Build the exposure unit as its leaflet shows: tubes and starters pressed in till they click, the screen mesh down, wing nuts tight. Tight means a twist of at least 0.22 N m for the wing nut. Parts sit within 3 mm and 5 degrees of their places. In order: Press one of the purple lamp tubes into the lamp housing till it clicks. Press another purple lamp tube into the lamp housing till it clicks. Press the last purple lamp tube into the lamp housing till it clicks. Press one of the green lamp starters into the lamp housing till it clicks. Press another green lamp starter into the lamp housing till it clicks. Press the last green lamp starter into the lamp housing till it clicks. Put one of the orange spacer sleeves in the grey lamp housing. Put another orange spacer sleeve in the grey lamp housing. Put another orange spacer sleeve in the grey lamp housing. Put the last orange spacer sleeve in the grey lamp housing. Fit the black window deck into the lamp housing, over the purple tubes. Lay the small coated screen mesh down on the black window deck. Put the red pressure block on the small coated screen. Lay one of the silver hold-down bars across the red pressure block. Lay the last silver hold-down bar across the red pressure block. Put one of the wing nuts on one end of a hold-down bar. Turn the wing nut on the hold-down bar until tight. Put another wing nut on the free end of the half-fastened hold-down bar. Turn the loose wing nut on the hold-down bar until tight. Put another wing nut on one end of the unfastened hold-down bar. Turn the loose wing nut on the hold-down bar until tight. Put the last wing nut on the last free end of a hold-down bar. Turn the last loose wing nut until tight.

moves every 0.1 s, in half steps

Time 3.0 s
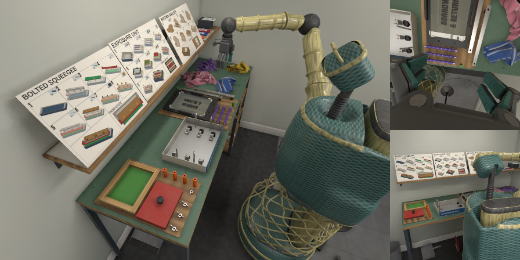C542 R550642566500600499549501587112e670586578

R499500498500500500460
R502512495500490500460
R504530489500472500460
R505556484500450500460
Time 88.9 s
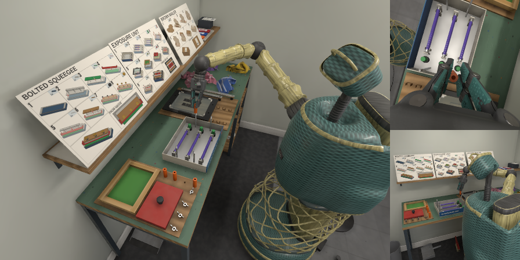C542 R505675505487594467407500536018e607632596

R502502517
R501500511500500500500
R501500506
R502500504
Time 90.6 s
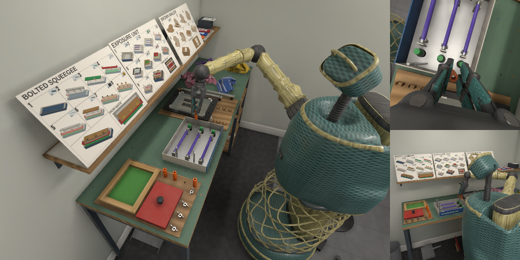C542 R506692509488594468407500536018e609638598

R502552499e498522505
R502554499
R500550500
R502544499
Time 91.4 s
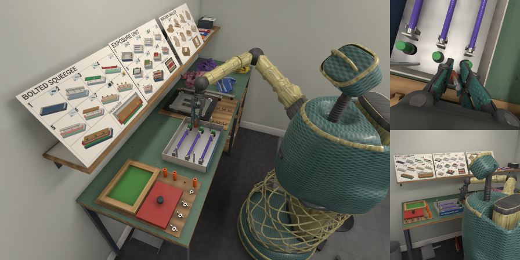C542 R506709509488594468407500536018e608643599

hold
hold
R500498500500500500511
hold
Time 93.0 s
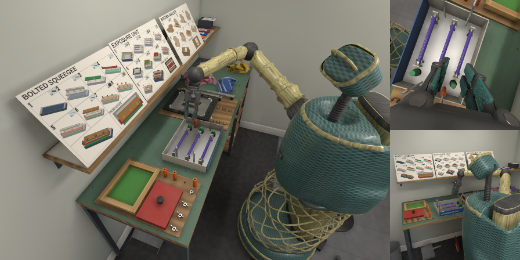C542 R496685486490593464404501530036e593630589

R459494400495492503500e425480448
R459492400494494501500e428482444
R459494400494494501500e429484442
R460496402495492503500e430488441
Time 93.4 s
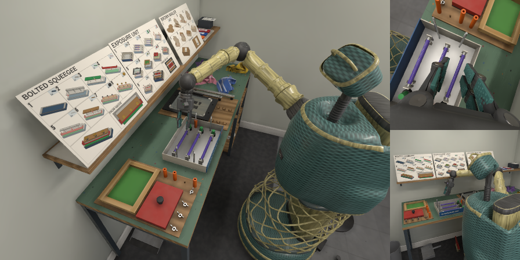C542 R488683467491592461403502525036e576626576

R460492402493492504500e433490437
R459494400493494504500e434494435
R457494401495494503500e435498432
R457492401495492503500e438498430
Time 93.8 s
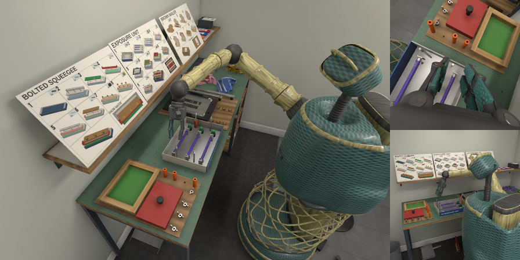C542 R478681443493590457402501519036e561624561

R460496402495492503500e439504427
R460496402493494504500
R459508404493494504500
R461526408495494503500e446520428
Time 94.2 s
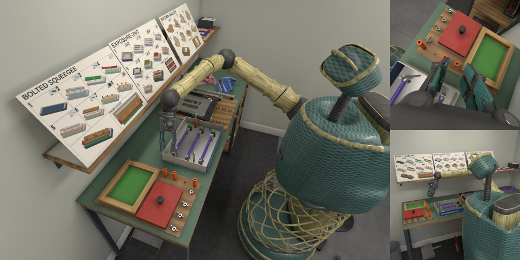C542 R469682421494588453401501513036e548624544

R469546424495496503500e454532443
R477560449495496503500e466536463
R487558473e479530481
R494546487e487524493
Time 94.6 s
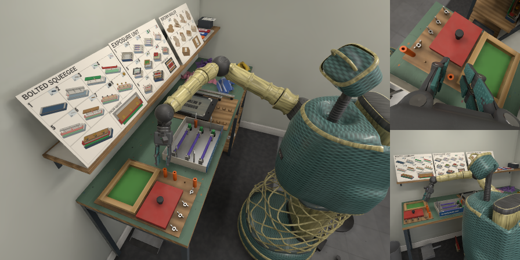C542 R464694411495587450401500510036e540631534

R498534496
R500522500
R500514500
R500510500
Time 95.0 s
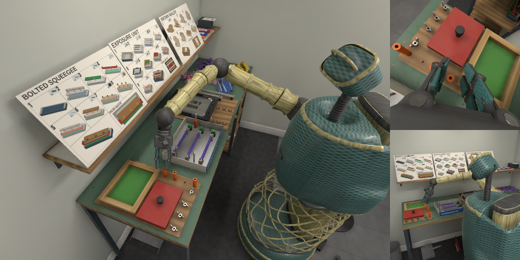C542 R464699411495587450401500511036e539634534

R502506499
R502504499
R500502500
hold
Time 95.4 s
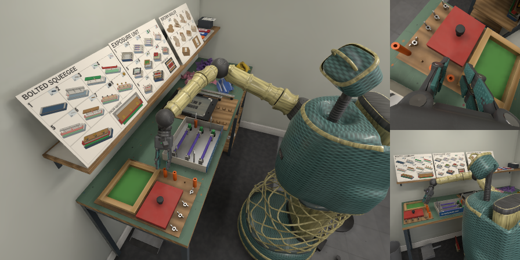C542 R464699411495587450401500511036e539634534

hold
hold
R502516504
R504530507
R503536505
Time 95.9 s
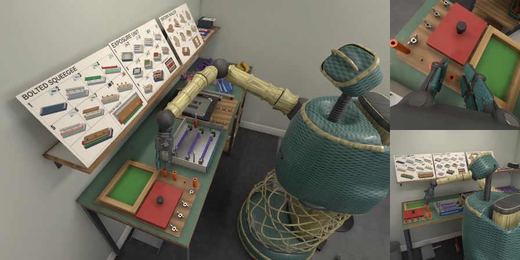C542 R465703412495587450401500511036e539635535

R502530504e497516504
R500524500e496516502
R500516500e499510503
R500510500
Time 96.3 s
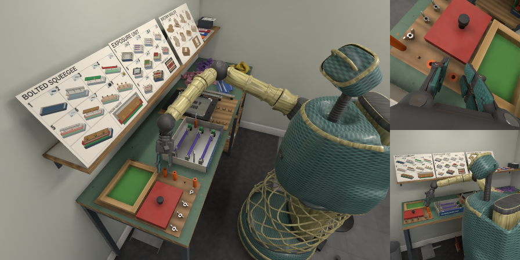C542 R465708412495587450401500511036e539638536

R500508500
hold
hold
R502500499500500500464
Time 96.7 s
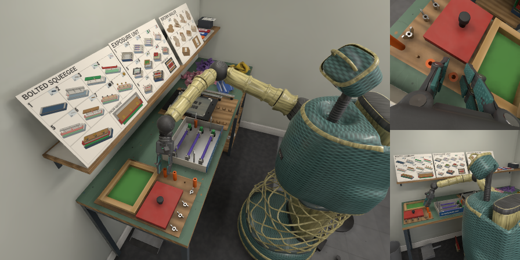C542 R465710412495587450401500511036e538639535

hold
R500500500
hold
hold
hold
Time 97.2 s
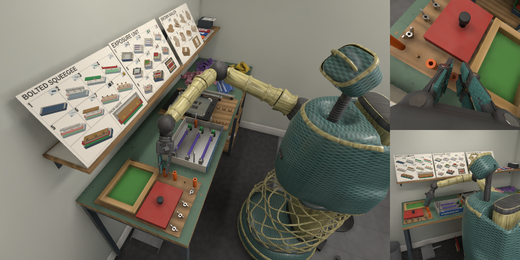C542 R465710412495587450401500511018e538639536

R500480500
R500458500
R503430505500502500500e512468505
R509412513500506500500e521458514
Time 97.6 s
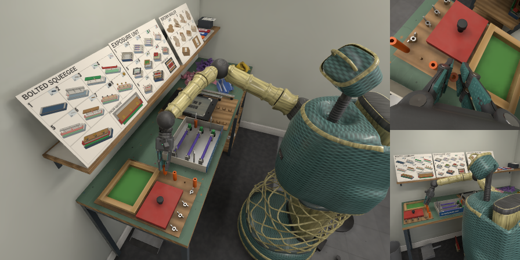C542 R465701413494587450401500511018e540634536

R518410531502512499500e535448530
R529420548502520499500e547444546
R537434564500526500500e560448562
R540448572499526498500
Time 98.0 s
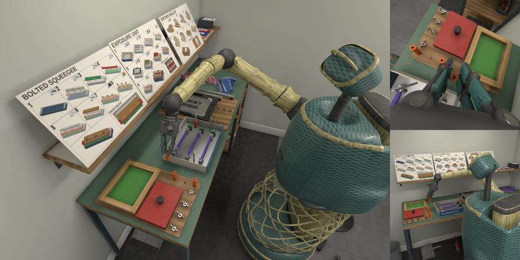C542 R471683423487587452403500526018e550623546

R535462565499518498500
R528472551500510500500
R520482535
R514486524
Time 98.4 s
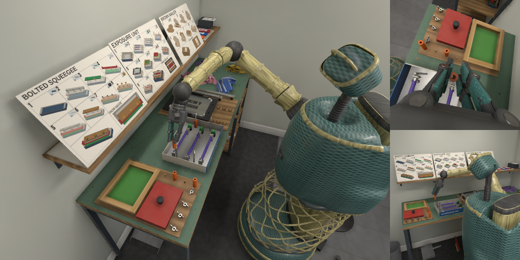C542 R477677435482586453406500535018e561617556

R508490516
R507494510
R505496506e504506509
R503498505
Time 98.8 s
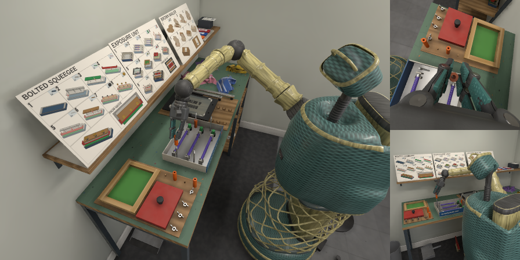C542 R479675437482586453406500535018e563617559

R500498504
hold
R502498499
hold
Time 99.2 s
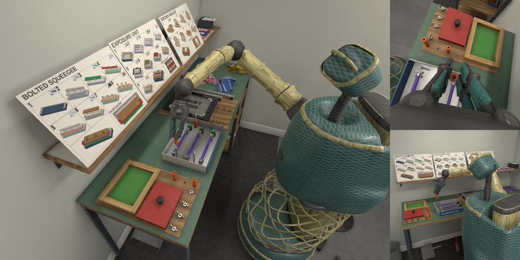C542 R479675438482586453406500535018e563618559

hold
R499510498499500498500
R498518496
R497520499
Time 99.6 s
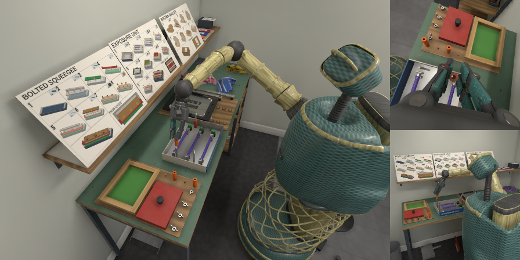C542 R479677438483586453406501535018e563618559

R500516500
R502524499
R499536498
R499548498e490520503
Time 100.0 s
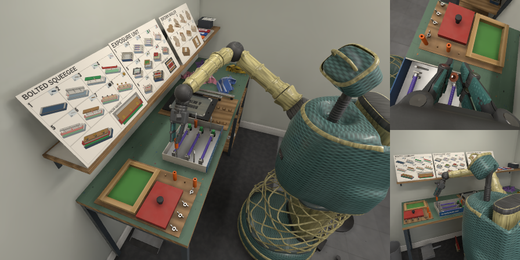C542 R479683438483586453406501535018e562620559

R502552499e490524503
R503552501e492520502
R502552499e492520502
R501552497e489522501
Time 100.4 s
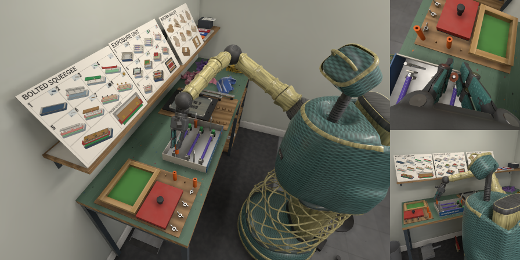C542 R479694438483586453406501535018e560625560

R502554499e489522501
R502550499e491520500
R502546499e494516501
R502534499e496510500
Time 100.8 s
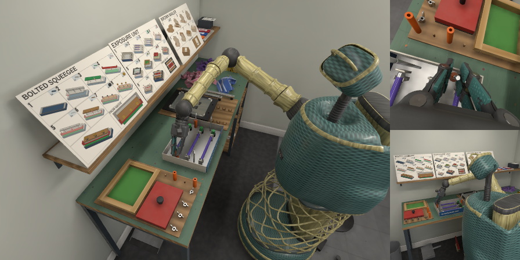C542 R479706438483586453406501535018e558629560

R502520499e496508500
R502510499e497506499
hold
hold
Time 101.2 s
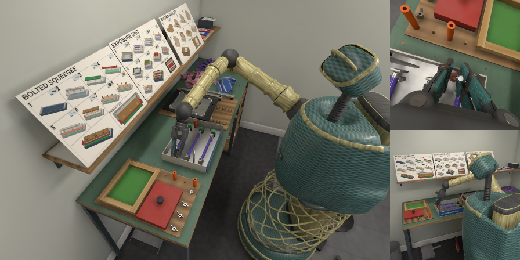C542 R479709438483586453406501535018e557630560

hold
R502498499500500500511
hold
hold
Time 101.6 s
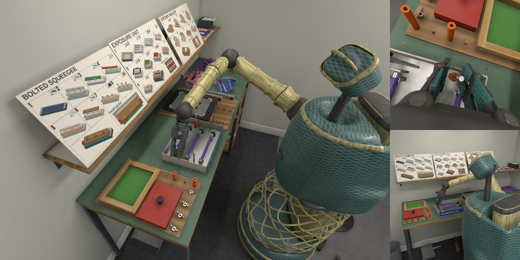C542 R479709438483586453406501535029e557630560

hold
R500488500
R500468500
R499440498
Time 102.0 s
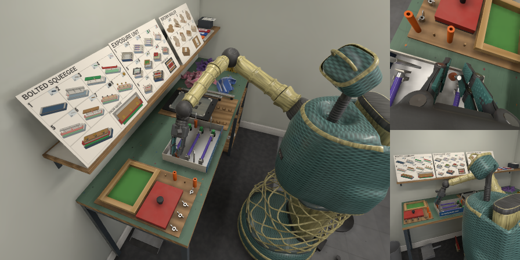C542 R479704438483586453406501535029e558629560

R497412499e513470500
R497418481504500498507e503464483
R497454453512502496500e478458446
R495492422517502494500e455460415
